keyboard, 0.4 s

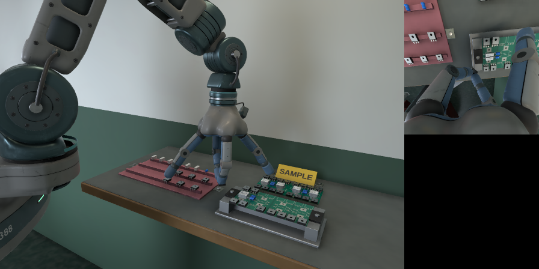R 48 257 587, 1 100 -7, 15 -7 -99, 2, tips 0 -10 158, 115 0 145, 0 11 158, -115 0 145. Base. Camera 341, 1 27 96, 100 -3 0

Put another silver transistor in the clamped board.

> d47 f5 s35 e30 x2
